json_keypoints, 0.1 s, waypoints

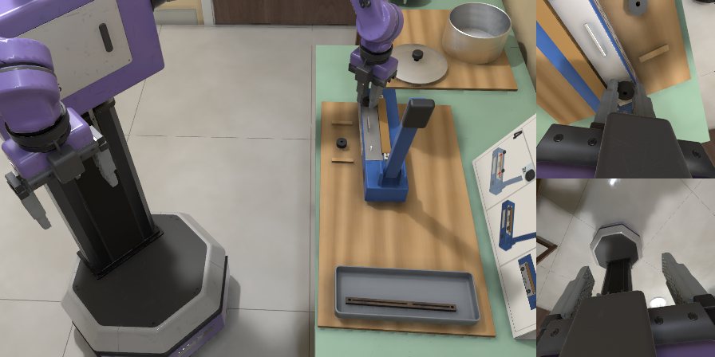R 396 -153 371, 0 0 -100, 0 -100 0, 94. L 366 534 89, 0 0 -100, -99 -12 0, 22. Base. Camera 916 -249 957, -48 41 -78, 67 74 -3
{"right": {"points": [395.6, -153.3, 491.4, 395.6, -96.2, 371.5, 395.5, -210.2, 371.4]}, "left": {"points": [365.6, 534.3, 208.6, 344.8, 531.9, 88.5, 386.8, 536.9, 88.6]}, "base": [0.0, 0.0, 0.000]}

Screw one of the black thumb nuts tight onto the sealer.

{"right": {"points": [395.3, -153.4, 491.4, 395.4, -96.3, 371.4, 395.3, -210.3, 371.4]}, "left": {"points": [365.0, 535.0, 208.7, 355.3, 534.0, 88.7, 375.2, 536.0, 88.7]}, "base": [-0.4, -0.1, 0.000]}
